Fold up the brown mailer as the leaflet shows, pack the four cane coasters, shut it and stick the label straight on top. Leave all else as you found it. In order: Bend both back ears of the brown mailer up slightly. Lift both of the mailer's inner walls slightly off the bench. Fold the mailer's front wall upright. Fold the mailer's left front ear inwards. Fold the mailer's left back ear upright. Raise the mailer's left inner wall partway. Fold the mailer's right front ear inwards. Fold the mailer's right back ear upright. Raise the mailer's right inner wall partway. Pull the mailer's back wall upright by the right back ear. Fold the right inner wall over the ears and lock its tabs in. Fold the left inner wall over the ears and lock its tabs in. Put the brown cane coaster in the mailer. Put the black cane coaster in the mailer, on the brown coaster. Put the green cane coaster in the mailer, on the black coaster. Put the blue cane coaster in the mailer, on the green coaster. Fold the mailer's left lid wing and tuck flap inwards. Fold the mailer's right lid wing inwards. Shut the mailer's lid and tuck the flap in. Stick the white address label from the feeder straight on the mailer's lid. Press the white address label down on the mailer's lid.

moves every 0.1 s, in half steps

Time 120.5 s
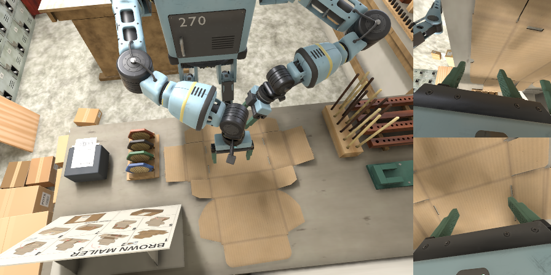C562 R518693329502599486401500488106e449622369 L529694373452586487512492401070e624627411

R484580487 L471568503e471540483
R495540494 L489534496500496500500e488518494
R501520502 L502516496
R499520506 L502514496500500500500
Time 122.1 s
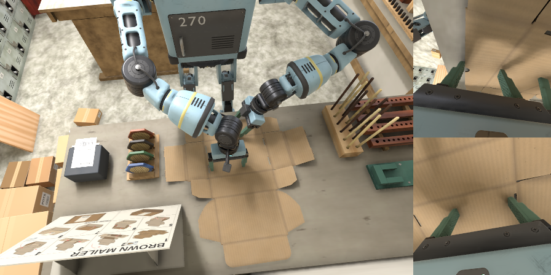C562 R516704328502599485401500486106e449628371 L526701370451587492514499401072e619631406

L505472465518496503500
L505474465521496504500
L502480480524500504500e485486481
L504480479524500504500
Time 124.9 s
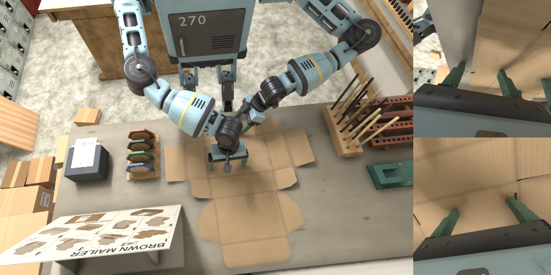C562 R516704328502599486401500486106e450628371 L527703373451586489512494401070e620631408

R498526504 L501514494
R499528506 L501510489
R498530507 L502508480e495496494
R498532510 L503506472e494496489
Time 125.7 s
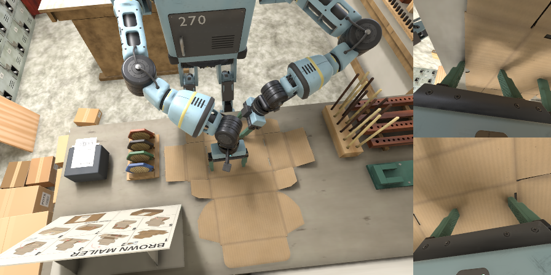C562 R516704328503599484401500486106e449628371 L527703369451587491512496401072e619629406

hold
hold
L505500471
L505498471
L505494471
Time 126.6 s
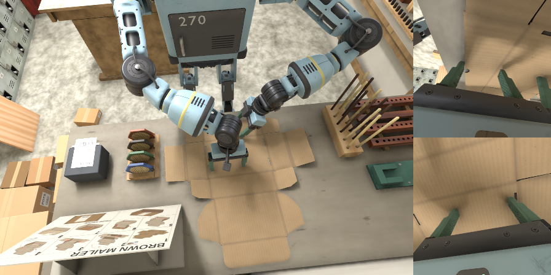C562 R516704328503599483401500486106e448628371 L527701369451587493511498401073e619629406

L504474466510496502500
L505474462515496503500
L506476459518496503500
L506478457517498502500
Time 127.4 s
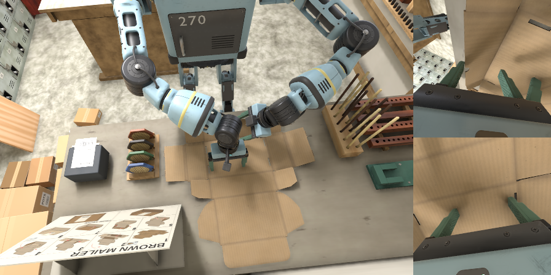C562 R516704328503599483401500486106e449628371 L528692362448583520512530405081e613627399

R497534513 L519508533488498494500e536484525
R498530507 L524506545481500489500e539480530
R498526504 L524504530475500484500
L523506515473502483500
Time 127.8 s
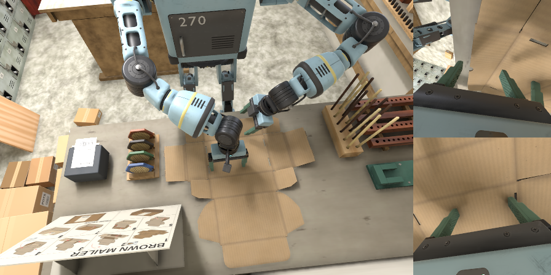C562 R516704328502599485401500486106e449628371 L533694371456589508513515402080e619623404

R498526504 L520508509473502483500
L521508506475502484500
L521506506477502485500
L514506504486500489500
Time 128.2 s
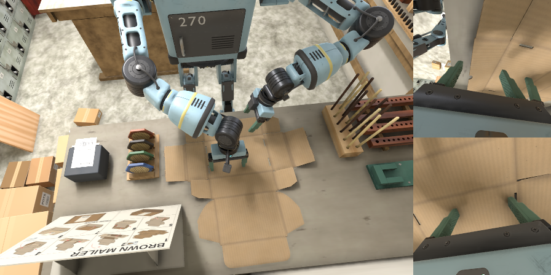C562 R516704328502599486401500486106e449628371 L537695373466594492513496401080e622621407

hold
L502504499500500500500
hold
L500508497
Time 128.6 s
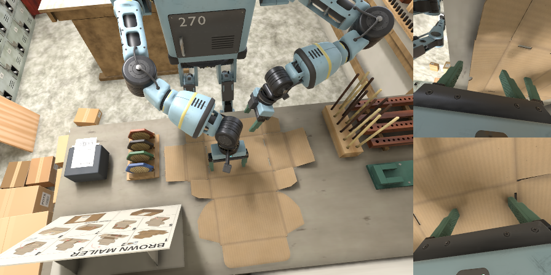C562 R516704328502599486401500486106e449628371 L537695373467594490513494401080e623621407

R498528507 L500534500
R498530507 L498558501e491522495
R498532510 L500544487
R496534511 L505514471500500500496
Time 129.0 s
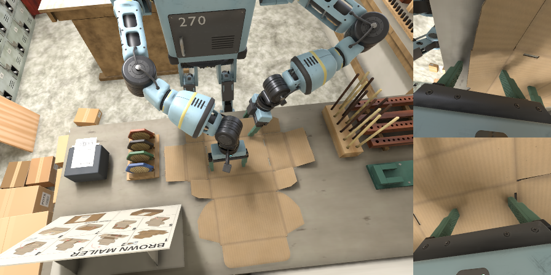C562 R516704328502599485401500486106e449628371 L537703371467594491513495401080e621624406

L506488469
L502474478500500500490
L501468482
L502468478500500500493
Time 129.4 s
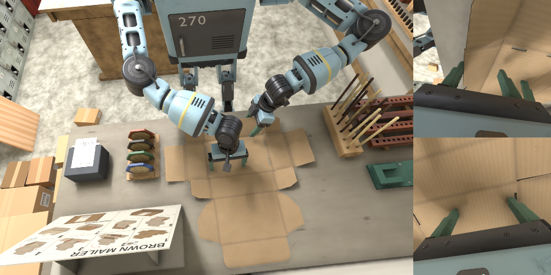C562 R516704328503599485401500486106e449628371 L538698368467594492512496401065e621622405

R497534513 L503470475
L503472472500498500494
L503472469
L504476466497500500493
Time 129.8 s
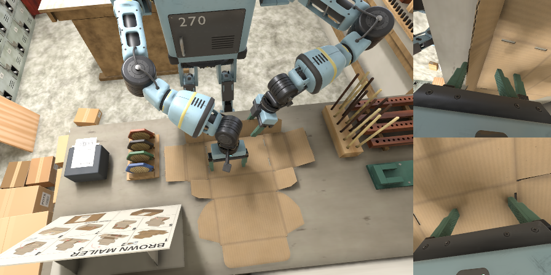C562 R516704328503599485401500486106e449628371 L538692363467594492513496401053e620619404

L504480466
L504486466498500501494e492488491
L504488466494500499500
L504490466489498499493
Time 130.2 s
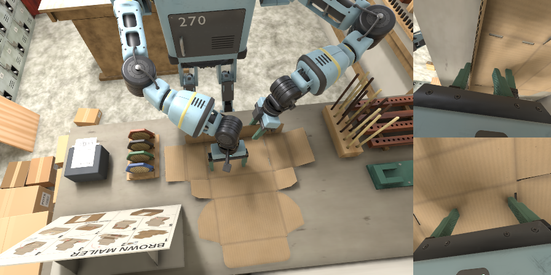C562 R516704328503599485401500486106e449628371 L539689357468594489512492401041e619617403

L504498463483498498500
L506504457480500498496
L506514457479500499500
L505522458478500498500
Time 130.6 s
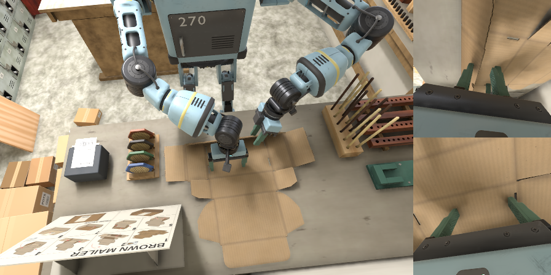C562 R516704328503599485401500486106e449628371 L540690349469592476513479403037e619618403

L504530463480500498500
L505534471483500498500
L502534478486500498500
L502538480490500498500e492516496
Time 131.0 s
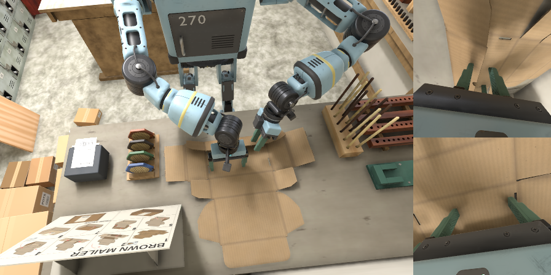C562 R516704328503599484401500486106e449628371 L541694345470589466512468406037e618621403

L503542482493498498500e492516493
L503542482
L502544483
L503544485
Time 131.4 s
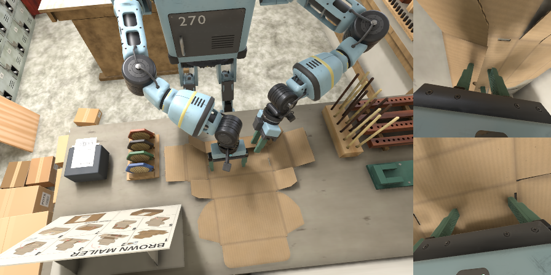C562 R516704328503599484401500486106e449628371 L541695344470589465512467406036e618621402

L502542486
L502534490500500500510
R496532508 L499494511508500501500
R498528504 L496468537518500501500
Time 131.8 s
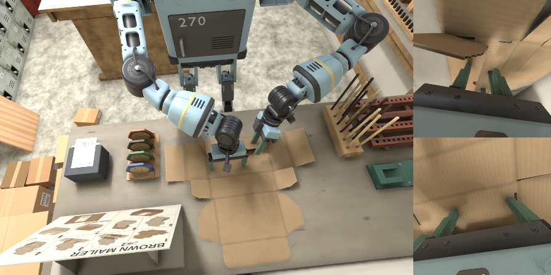C562 R516704328502599485401500486106e449628371 L541696345470590469512471405046e618621402

L494446559524500501500
L495440573527500501478e518460513
L512444572519498495500e522458521
L536452566510496484500e527460527
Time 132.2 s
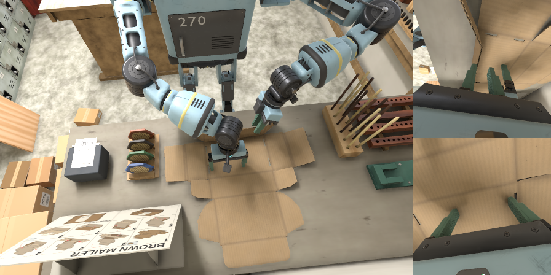C562 R516704328502599486401500486106e449628371 L542683360472594481513484402024e622614405

L559476570506496475500e531470532
L576500578505494468500e530482535
L582512580505494465500e529498539
L577510574504494466500e528528544
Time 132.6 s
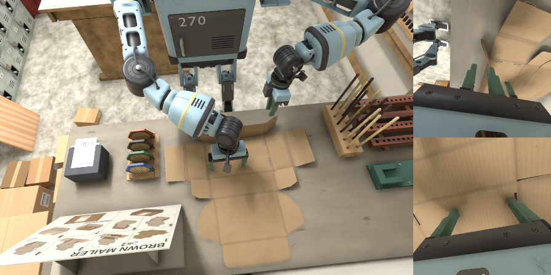C562 R516704328502599486401500486106e449628371 L557681376495598483513484402024e628610413

L550508547502496478500e517534530
L521506516e506518511
L503504500503500497500
hold
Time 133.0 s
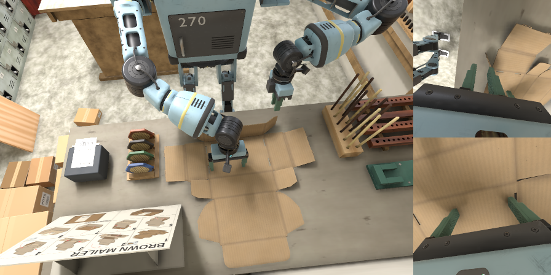C562 R516704328502599486401500486106e449628371 L561682380502599484513484402024e630614416

hold
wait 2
L502504496
hold
hold
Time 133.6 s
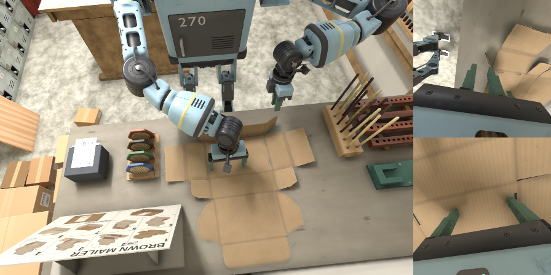C562 R516704328502599486401500486106e449628371 L561682380502599484513484402024e630614416

hold
L491514505497500500500e498544510
L482522512494502499500e493582516
L479528519494502499500e489590519
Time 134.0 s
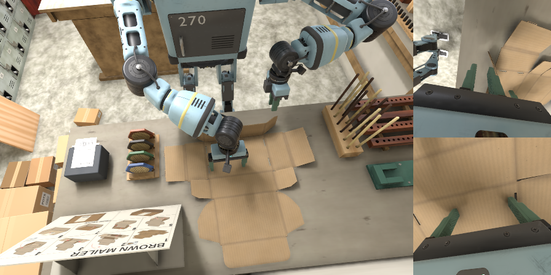C562 R516704328502599486401500486106e450628371 L559685382503598482512482402024e629623418

L484536513492500499500e488578520
L491552502486498498500e492566525
L499566496482500499500e494556531
L502572493480500498500e495554535
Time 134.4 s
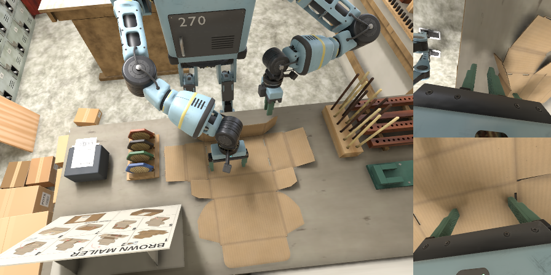C562 R516704328502599486401500486106e449628371 L557696383504596471512471405024e628637423

L510558487485500497500e499544537
L528528475492500499500e507520538
L541508465e514500530
L538502454e510492512
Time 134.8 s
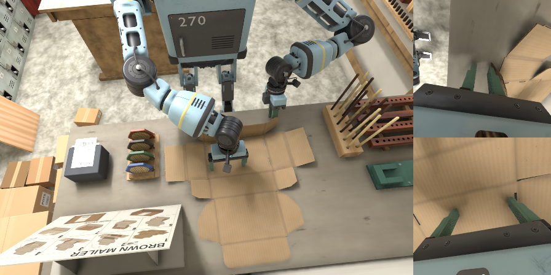C562 R516704328502599486401500486106e449628371 L563702378505594466512466407024e628643431

L528502449501500502504
L517502445500502503500
L508504450503502507514
L499502457510504512500
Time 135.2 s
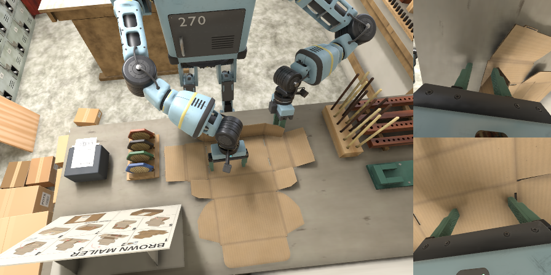C562 R516704328502599486401500486106e449628371 L566702367501595468512468406042e628641429

L489500468514504517518
L482500481515504519500
L480498491515504516500
L479500496514504514500
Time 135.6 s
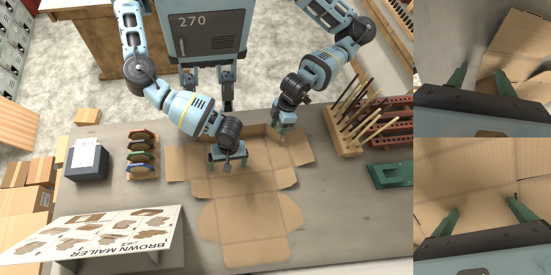C562 R516704328502599486401500486106e449628371 L563702364488597479512480403060e627641426

L478500498515504516510
L476498496515502516500
L476496496515502516500
L475496497514502517500
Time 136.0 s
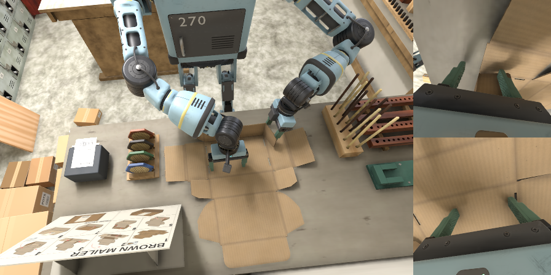C562 R516704328502599486401500486106e449628371 L558701364476597490512492401070e625642423

L473494496513502516496
L469494494511500514500
L466494496507500512494e489502483
L466494502
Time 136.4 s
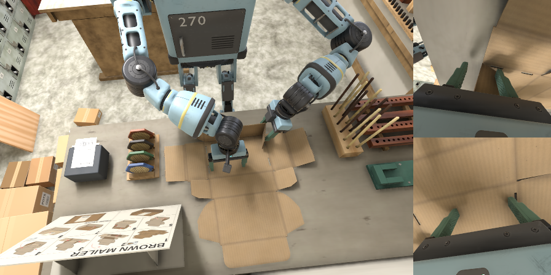C562 R516704328502599486401500486106e449628371 L551699363467594496513500401060e623643420

L467496504
L473496496
L484496490501500502460
L494498492501500502460
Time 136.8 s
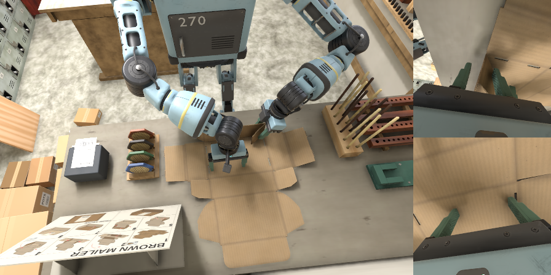C562 R516704328502599486401500486106e449628371 L546698362466594496513500401039e620644417

L499502498500500500460
L502504499500500500468
hold
hold
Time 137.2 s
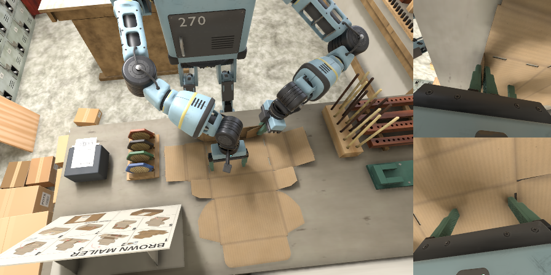C562 R516704328502599486401500486106e449628371 L546698362467594495513499401006e620644417

L504502502503502500528
L507502499
L508502494
L508502491
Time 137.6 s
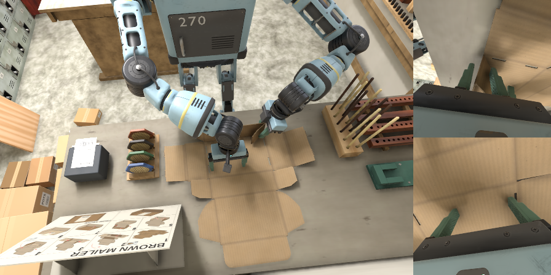C562 R516704328502599486401500486106e449628371 L547698362466594496513500401034e621644417

L512498490500500500508
L527492489
L537478491500500497500
L541460503502500490500
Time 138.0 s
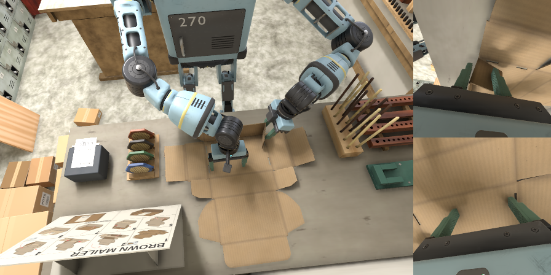C562 R516704328502599486401500486106e449628371 L553694361468595496513500401042e623642418

L536446510503500485500
L524434511502500486500
L516442500498514488538
L514470473493540488500
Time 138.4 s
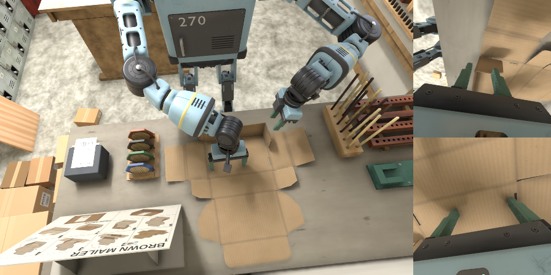C562 R516704328502599486401500486106e449628371 L558682362478597497505498400042e625635418

L514494450489558486500
L513500443487566484500
L513498440486568486500e477484462
L513498440486568486500e478482466
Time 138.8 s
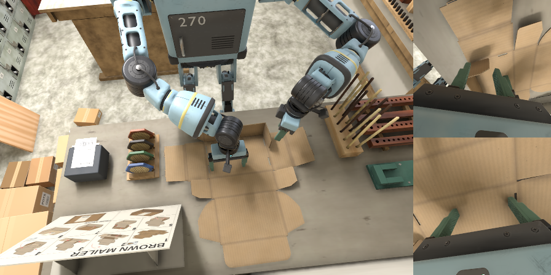C562 R516704328502599486401500486106e449628371 L561681350486599496456490411056e621633410

L515500442486566486500e479484471
L513500440485566484500
L513500440485566484500
L513500440486566486500
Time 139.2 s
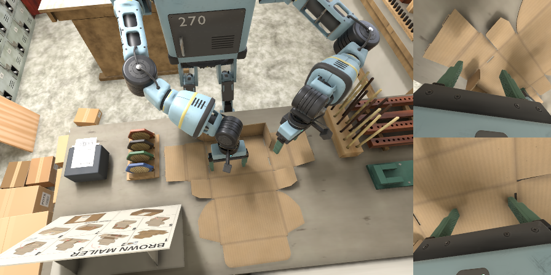C562 R516704328502599486401500486106e450628371 L564680338494599490418489444080e616630403

L514506435486568486500
L516518428486566486500
L517538422488556489500
L520568422494534492500
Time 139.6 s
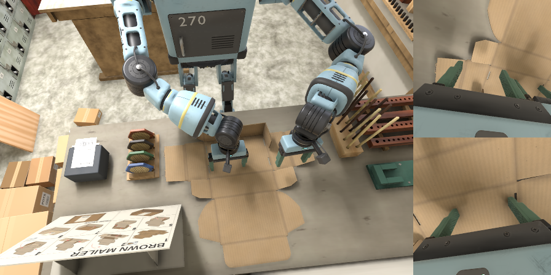C562 R516704328502599486401500486106e449628371 L568686322497598483401494485080e610629398

L517572438496514495500
L510544468
hold
hold
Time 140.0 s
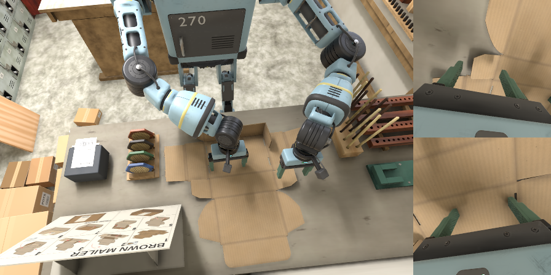C562 R516704328502599486401500486106e449628371 L569693317498598482401495488080e604632395

hold
L500524497
L499542496e492512499
L497552497e490514498
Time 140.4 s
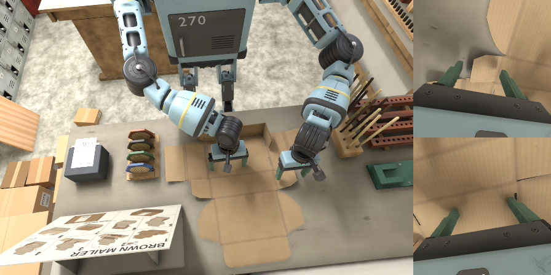C562 R516704328502599486401500486106e449628371 L569699317498598482401495488080e604634395

L496544495
L483530495
L472508494500500500491
L476492496
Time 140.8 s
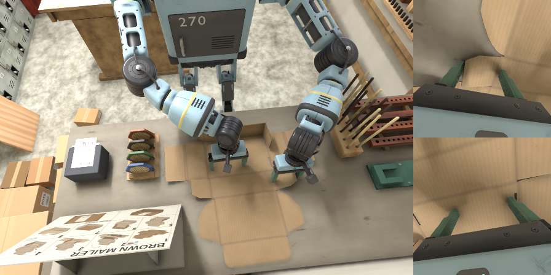C562 R516704328502599486401500486106e449628371 L566703316498598482401496487072e601636394

L487482497500500500491
L487476497
L481474495501500502496
L475476494
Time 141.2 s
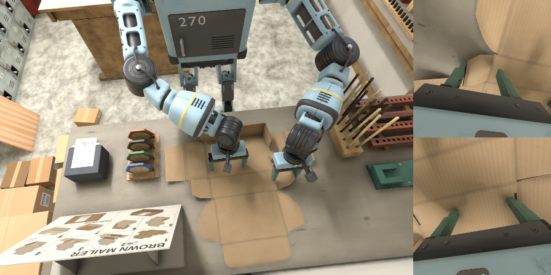C562 R516704328502599486401500486106e449628371 L563697316498598482401496487064e600634393

L472486494501500502494
L469492494
L465494495500500503488
L467488494499502506500
